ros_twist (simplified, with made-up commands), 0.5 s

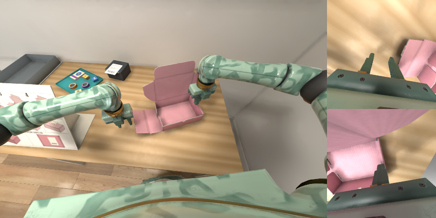R 485 -217 77, 0 0 -100, 18 -98 0, 0. L 416 152 48, 0 0 -100, 18 -98 0, 42. Base. Head -6 57. Camera 164 -7 529, 55 -6 -83, -11 -99 0

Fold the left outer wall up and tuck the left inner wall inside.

right_twist: {linear: {x: 0.000, y: 0.000, z: 0.000}, angular: {x: 0.00, y: 0.00, z: 0.00}}
right_gripper: {position: 0.000}
left_twist: {linear: {x: 0.000, y: 0.003, z: -0.012}, angular: {x: 0.00, y: 0.00, z: 0.00}}
left_gripper: {position: 0.042}
cmd_vel: {linear: {x: 0.000, y: 0.000}, angular: {z: 0.000}}
head: {pan: 0.00, tilt: 0.00}
